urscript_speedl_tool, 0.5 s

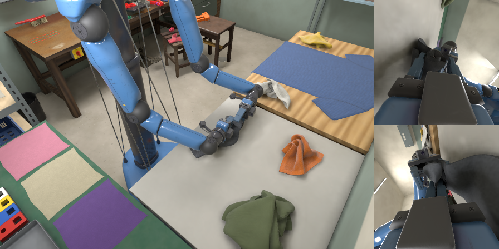R 184 827 816, 53 18 83, -9 98 -15, 8. L 208 829 795, -53 18 -83, -9 -98 -15, 58. Base. Camera 1047, -2 72 69, 100 3 0

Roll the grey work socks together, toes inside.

speedl(in_tool([0.000, 0.000, 0.000, 0.00, 0.00, 0.00]), a=5) # right
rq_move(238) # right
speedl(in_tool([-0.001, 0.000, 0.000, 0.00, 0.00, 0.00]), a=5) # left
rq_move(228) # left
set_base([0.000, 0.000, 0.000])
